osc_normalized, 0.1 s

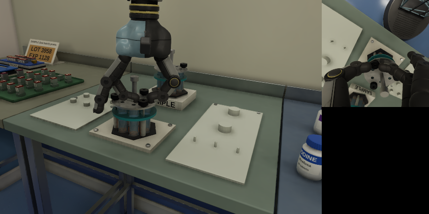R 382 -319 98, 0 0 -100, -26 97 0, 16, tips 0 -21 157, 30 94 176, 0 18 159, -30 95 176. Camera -119 -462 295, 91 18 -37, 21 -98 4

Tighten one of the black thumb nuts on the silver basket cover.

[0.002, 0.001, 0.016, -0.002, 0.000, 0.005, 0.99, 0.000, -0.009, 0.008, 0.000, 0.000, 0.000, 0.000, 0.014, 0.014, 0.000, 0.000, 0.000]
